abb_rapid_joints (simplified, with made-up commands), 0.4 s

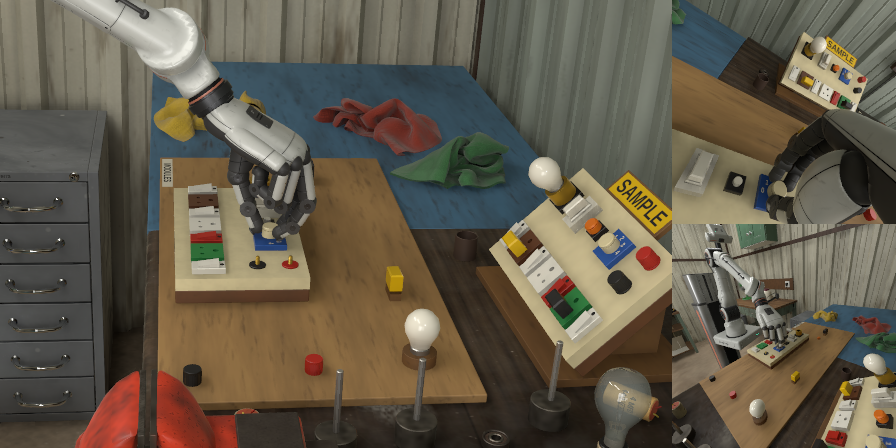R joints 18 -3 122 -25 28 19, 571 -171 87, 1 -1 -100, 87 -50 2, 14, tips 21 48 176, 34 83 178, 9 82 178, -15 61 79, -32 60 72. Torso joints 329. Base. Camera 56 -1556 755, 37 83 -41, 92 -38 6
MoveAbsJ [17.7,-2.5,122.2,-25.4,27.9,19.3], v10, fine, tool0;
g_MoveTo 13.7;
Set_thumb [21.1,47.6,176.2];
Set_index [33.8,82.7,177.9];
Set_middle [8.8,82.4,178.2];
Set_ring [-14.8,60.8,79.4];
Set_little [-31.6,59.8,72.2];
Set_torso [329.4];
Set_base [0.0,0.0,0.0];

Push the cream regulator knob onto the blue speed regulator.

MoveAbsJ [17.7,-2.1,122.5,-25.7,26.9,20.2], v10, fine, tool0;
g_MoveTo 0.0;
Set_thumb [22.3,62.7,172.0];
Set_index [32.3,74.2,175.4];
Set_middle [8.4,75.5,174.8];
Set_ring [-14.6,60.5,79.4];
Set_little [-31.0,59.8,72.3];
Set_base [0.1,-0.1,0.0];
